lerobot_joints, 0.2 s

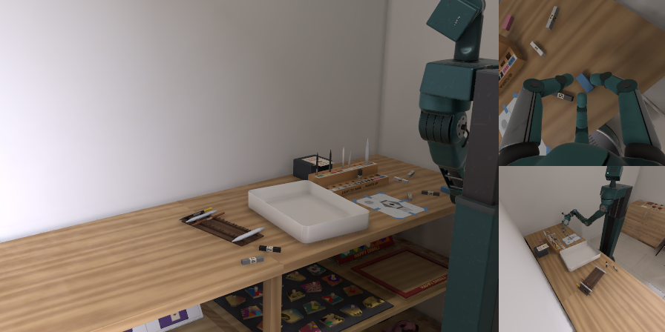R joints 78 35 79 74 -86 96, 379 -495 76, 62 -20 -76, -78 -29 -56, 32, tips 0 -24 152, 21 12 153, -21 12 153. Torso joints 560. Base. Camera -879 1284 747, 79 -54 -30, -56 -83 0
{"j1.pos": 77.8, "j2.pos": 35.4, "j3.pos": 78.6, "j4.pos": 74.2, "j5.pos": -86.1, "j6.pos": 95.5, "grip.pos": 22, "thumb_x.pos": 0.0, "thumb_y.pos": -24.4, "thumb_z.pos": 152.3, "index_x.pos": 21.0, "index_y.pos": 12.1, "index_z.pos": 152.6, "middle_x.pos": -21.0, "middle_y.pos": 12.1, "middle_z.pos": 152.7, "t1.pos": 560.3, "forward.pos": 0.0, "left.pos": 0.0, "turn_left.pos": 0.0}

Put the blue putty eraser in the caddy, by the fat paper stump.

{"j1.pos": 79.1, "j2.pos": 33.7, "j3.pos": 76.3, "j4.pos": 79.9, "j5.pos": -78.8, "j6.pos": 104.9, "grip.pos": 22, "thumb_x.pos": 0.0, "thumb_y.pos": -24.5, "thumb_z.pos": 152.3, "index_x.pos": 21.3, "index_y.pos": 12.0, "index_z.pos": 152.3, "middle_x.pos": -21.3, "middle_y.pos": 12.0, "middle_z.pos": 152.4, "t1.pos": 560.3, "forward.pos": 0.0, "left.pos": 0.0, "turn_left.pos": 0.0}
